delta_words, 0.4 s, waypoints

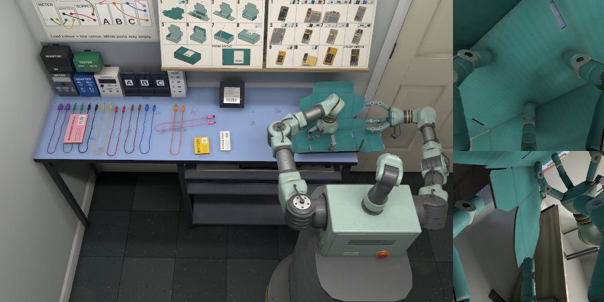R 628 1542 1251, -97 20 13, -24 -88 -41, 113, tips 0 -65 147, 56 32 146, -56 32 146. L 427 1604 1180, 1 100 0, -99 1 10, 92, tips 0 53 147, 47 -28 146, -47 -27 147. Base. Camera 2421, -1 82 57, 100 1 0

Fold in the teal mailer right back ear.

R left 30 up 10 near 40 tipnear 1 open 1t500501500i501500500m500500500 L left 1 down 14 near 1 tipleft 1 close 15t500499500i491506501m506499501 B500500500
